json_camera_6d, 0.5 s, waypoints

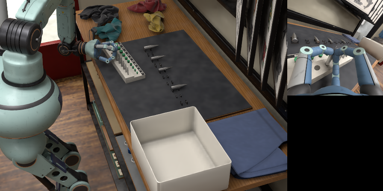R -124 -204 1969, 96 12 -26, -27 70 -66, 2, tips 0 -13 132, 5 3 132, -5 5 132. Base. Camera 1151, -3 -78 -62
{"arm": {"position": [-0.124, -0.204, 1.969], "rotation": [-0.098, -0.700, -0.708, -0.266, 0.704, -0.659], "gripper": 0.002, "thumb": [0.000, -0.013, 0.132], "index": [0.005, 0.003, 0.132], "middle": [-0.005, 0.005, 0.132]}, "base": [0.000, 0.000, 0.000]}

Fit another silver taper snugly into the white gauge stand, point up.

{"arm": {"position": [-0.123, -0.197, 1.973], "rotation": [-0.097, -0.699, -0.708, -0.265, 0.704, -0.658], "gripper": 0.004, "thumb": [0.000, 0.001, 0.122], "index": [-0.014, -0.008, 0.113], "middle": [0.013, -0.007, 0.113]}, "base": [0.000, 0.000, 0.000]}
